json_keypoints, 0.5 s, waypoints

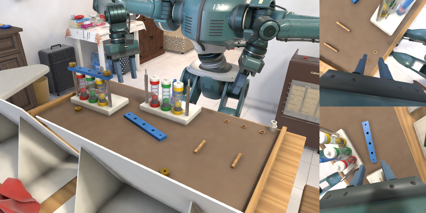R 517 -93 185, 5 19 -98, 97 -26 0, 46. L 346 242 163, 11 -26 -96, -93 -37 -1, 33. Base. Camera 1152 466 526, -73 -49 -48, -55 83 0
{"right": {"points": [511.3, -115.8, 302.8, 485.4, -84.4, 185.1, 549.1, -101.5, 185.0]}, "left": {"points": [332.7, 272.7, 278.5, 321.1, 232.2, 163.0, 370.7, 251.9, 163.5]}, "base": [0.0, 0.0, 0.000]}

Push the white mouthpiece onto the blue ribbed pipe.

{"right": {"points": [520.8, -56.0, 216.4, 498.9, -12.2, 102.0, 562.6, -29.6, 102.2]}, "left": {"points": [295.5, 388.3, 227.4, 282.0, 343.4, 113.8, 333.0, 359.2, 114.0]}, "base": [0.0, 0.2, 0.000]}
